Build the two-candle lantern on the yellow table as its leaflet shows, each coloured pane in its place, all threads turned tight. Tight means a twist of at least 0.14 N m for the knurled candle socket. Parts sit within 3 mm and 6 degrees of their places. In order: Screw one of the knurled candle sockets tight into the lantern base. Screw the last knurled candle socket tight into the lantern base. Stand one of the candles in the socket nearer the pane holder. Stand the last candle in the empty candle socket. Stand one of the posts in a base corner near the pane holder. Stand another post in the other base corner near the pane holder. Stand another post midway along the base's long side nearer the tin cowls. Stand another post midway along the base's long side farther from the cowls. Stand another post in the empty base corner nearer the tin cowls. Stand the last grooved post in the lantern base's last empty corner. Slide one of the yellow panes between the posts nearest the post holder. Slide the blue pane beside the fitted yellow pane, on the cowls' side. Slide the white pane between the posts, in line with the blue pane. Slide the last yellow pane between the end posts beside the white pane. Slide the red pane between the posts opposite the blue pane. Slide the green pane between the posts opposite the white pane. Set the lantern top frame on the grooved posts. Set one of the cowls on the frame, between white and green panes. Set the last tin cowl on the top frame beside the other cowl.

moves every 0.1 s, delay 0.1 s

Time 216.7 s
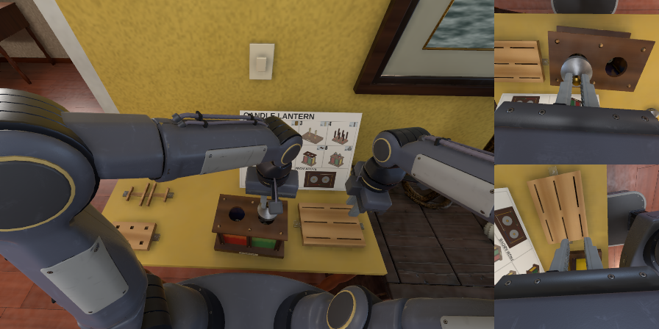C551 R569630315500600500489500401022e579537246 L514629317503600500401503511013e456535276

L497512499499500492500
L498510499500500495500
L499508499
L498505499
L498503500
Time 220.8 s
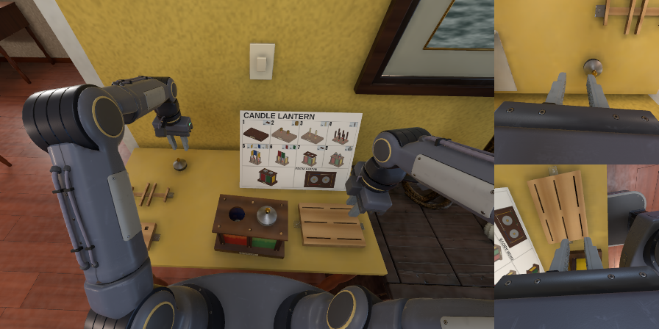C551 R569630315500600500489500401022e579537245 L439647383500600499401500511032e440553310

L475547522
L487534512
L495524505
L500511502
L500503500
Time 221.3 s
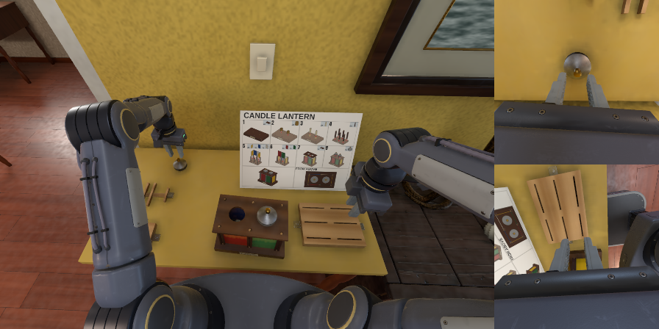C552 R569630315500600500489500401022e579537245 L430666391500600500401500511032e436569323

hold
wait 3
L501499499
hold
L501499499
hold
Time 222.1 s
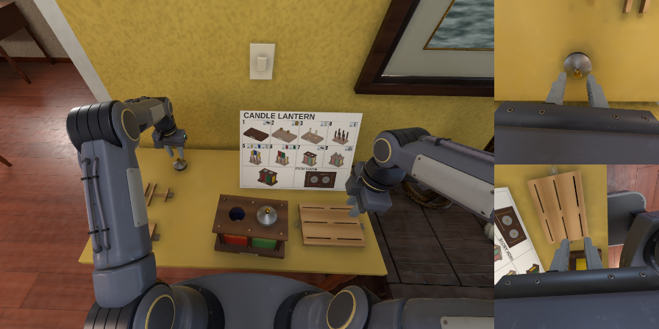C552 R569630315500600500489500401022e579537245 L430667391500600500401500511032e436569323

hold
L499506499
L499513499
L499517499
L499515499
L499509499
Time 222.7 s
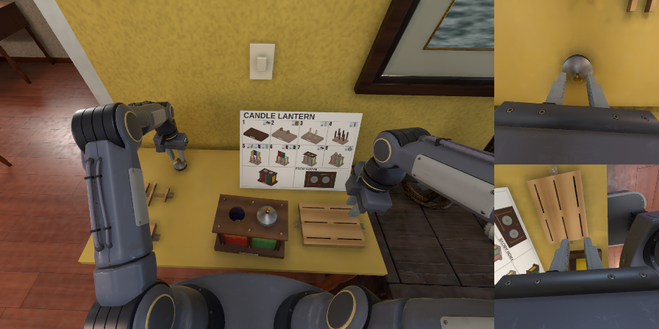C552 R569630315500600500489500401022e579537245 L429672391500600500401500511032e436572325

hold
hold
hold
L500499500500500500468
hold
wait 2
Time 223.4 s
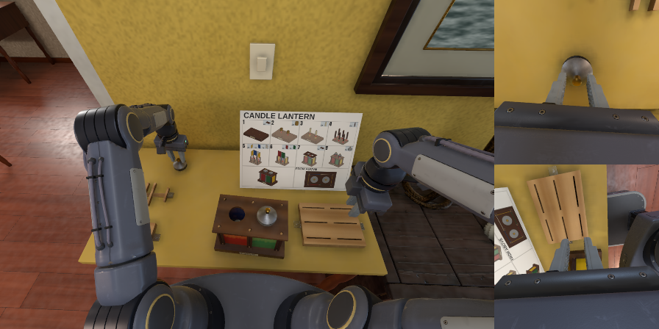C552 R569630315500600500489500401022e579537245 L429674392500600500401500511032e436573326

hold
hold
hold
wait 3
L503493495
L507485490
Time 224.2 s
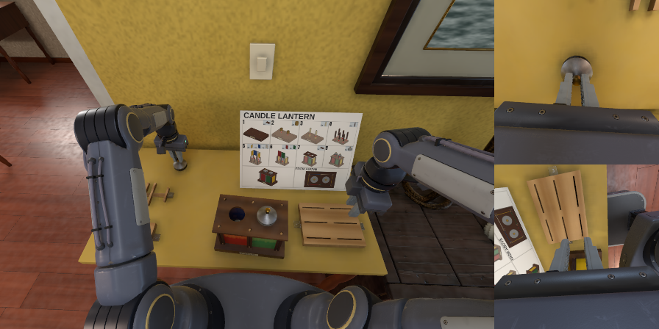C552 R569630315500600500489500401022e579537245 L429674392500600500401500511013e436573326

L514472483
L521462475
L528454467
L532450462
L536447458
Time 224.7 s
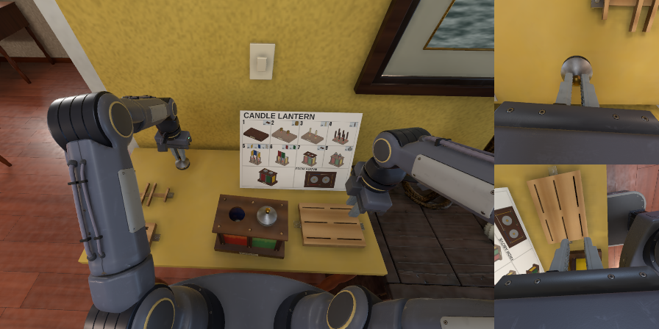C552 R569630315500600500489500401022e579537245 L438659382500600501401500511013e439558315

L537448457
L537450457
L537452456
L537460456
L537469456
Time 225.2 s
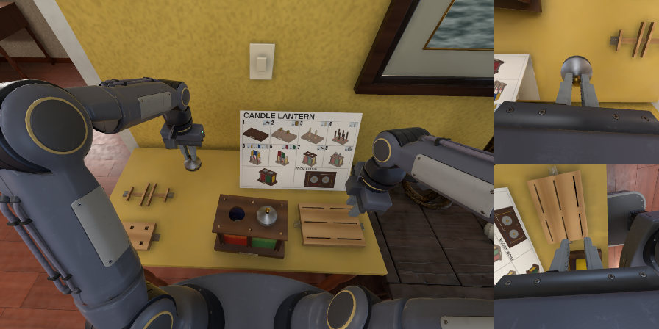C551 R569630315500600500489500401022e579537245 L457633360500600501401500511013e441541291

L537482457
L537492456
L537498456
L537499456
L535499459
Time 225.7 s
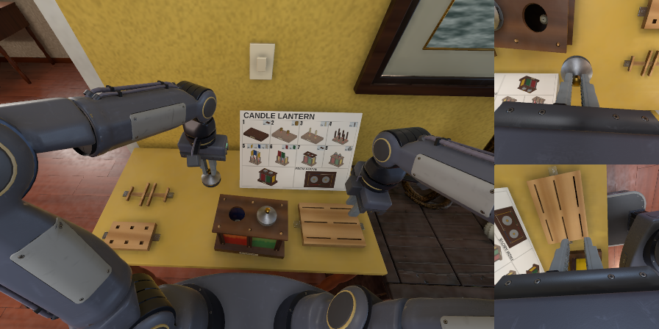C551 R569630315500600500489500401022e579537246 L476625338500600500401500511013e439536276

L533499462
L527499468
L521499475
L512501484
L506503492
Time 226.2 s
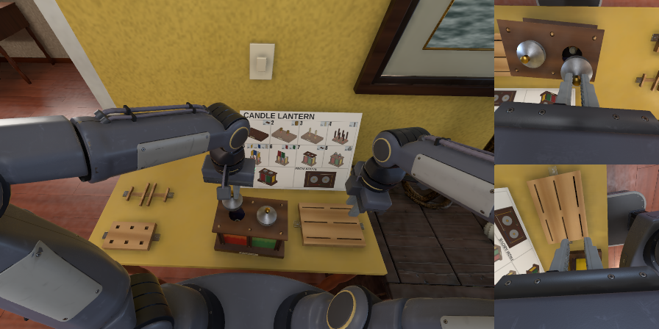C551 R569630315500600500489500401022e579537246 L492624321500600500401500511013e440535271

L501506497
L500507498
L499505499
hold
hold
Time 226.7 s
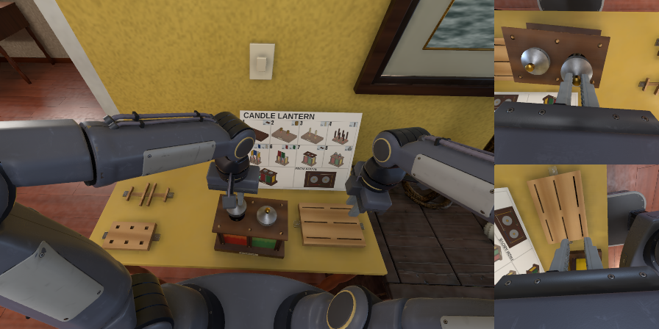C551 R569630315500600500489500401022e579537246 L493627319500600500401500511013e441534272

hold
hold
L499505499500500496500
L498511499499500493500
L497513499499500492500
L497512500499500492500
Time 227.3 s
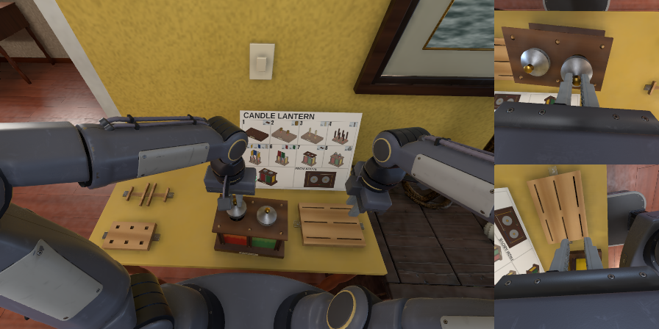C551 R569630315500600500489500401022e579537246 L493630319506600499401506511013e440535272

L498511499
L499508499500500498500
L499505499
L498502499
L499502499501500503500e508499500
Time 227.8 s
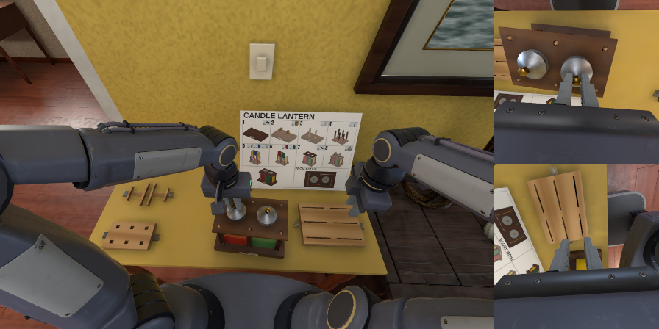C551 R569630315500600500489500401022e579537246 L492635319512599499401512511013e439535272

L501503499501500506500
L503504499501500509500
R500500499 L503504499501500509500
L503502499
hold
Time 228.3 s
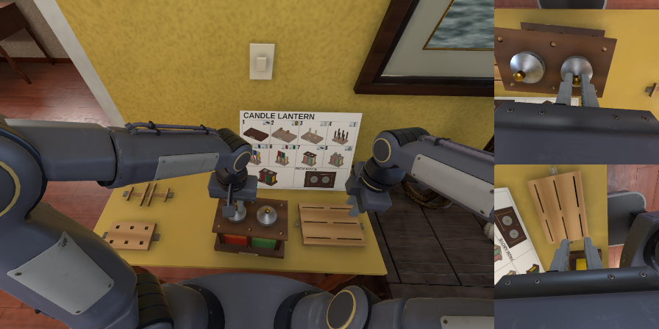C551 R569630315500600500489500401022e579537246 L493637319500600500401500511013e445535274

hold
hold
L499500499500500500519
hold
hold
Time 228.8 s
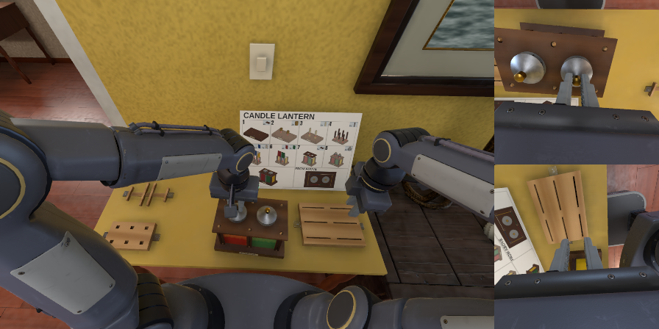C551 R569630315500600500489500401022e579537246 L494637319500600500401500511013e446535275

hold
hold
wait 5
L499500498
hold
hold
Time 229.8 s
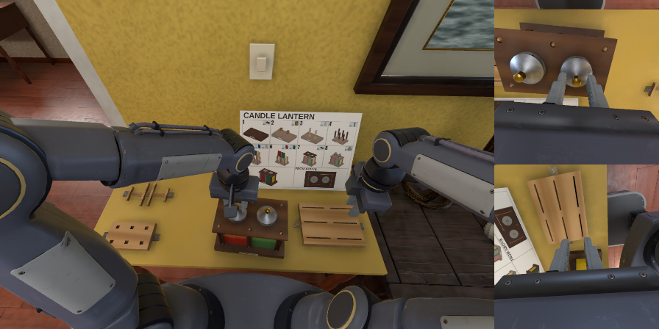C551 R569630315500600500489500401022e579537246 L493637319500600500401500511032e446535275

hold
L498493499
L495485499
L487474498
L476468496
L463467494
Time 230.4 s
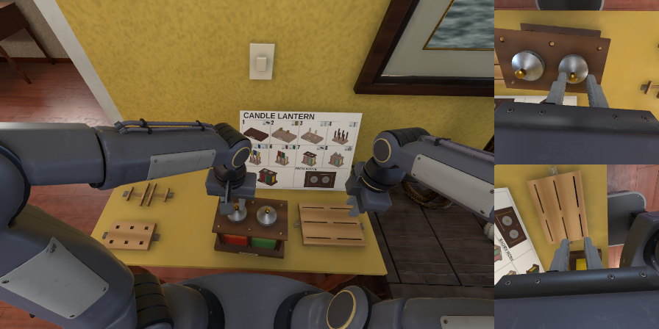C551 R569630315500600500489500401022e579537246 L491632319500600500401500511032e442534271

L454472492
L448483492
L447492492
L451498492
L456499493
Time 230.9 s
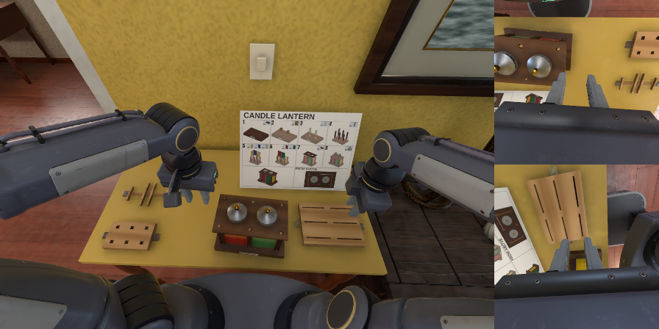C551 R569630315500600500489500401022e579537246 L468620315501600500401501511032e422538256

L468500495
L479500496
L490500498
hold
hold
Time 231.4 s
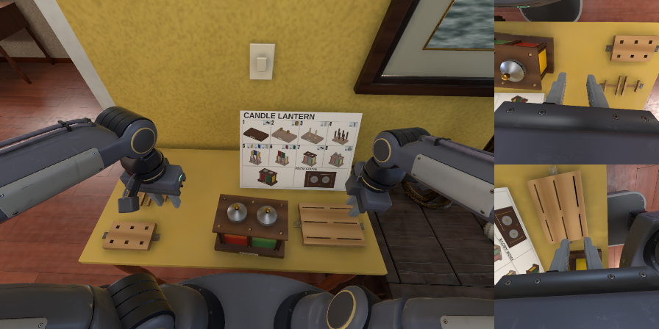C551 R569630315500600500489500401022e579537246 L453620313501600500401501511032e415541247

hold
hold
hold
hold
hold
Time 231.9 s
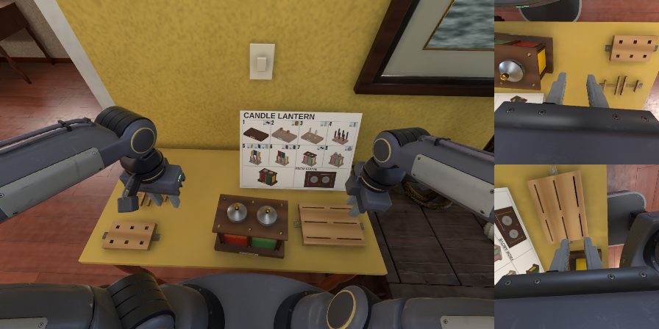C551 R569630315500600500489500401022e579537246 L453620313500600500401500511032e416541248

hold
hold
hold
hold
hold
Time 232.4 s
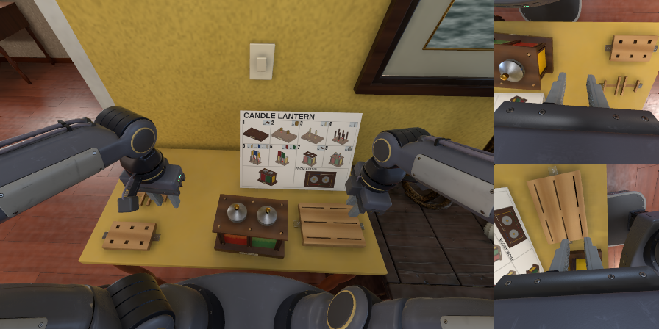C551 R569630315500600500489500401022e579537246 L453620313500600500401500511032e416541248

done
